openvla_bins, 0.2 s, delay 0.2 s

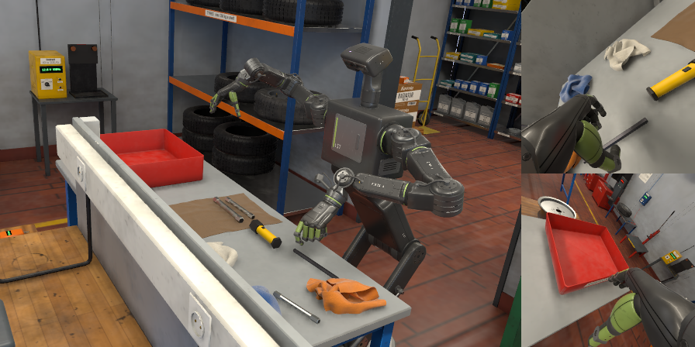R -146 -254 2138, -9 93 35, -95 -18 25, 96, tips 15 -12 123, 21 106 124, 4 106 125, -13 107 122, -28 104 102. L 153 213 1593, -8 93 36, 81 -15 57, 38, tips 16 -10 115, 15 -81 113, 6 -44 74, -10 -40 66, -21 -39 60. Base. Camera 1670, 8 -93 -36

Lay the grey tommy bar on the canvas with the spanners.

128 128 128 128 128 128 255 128 128 128 128 128 128 128 128 128 128 128 128 128 128 128 133 134 124 128 127 127 68 129 125 128 129 131 128 128 128 128 128 128 128 128 128 128 128 128 128
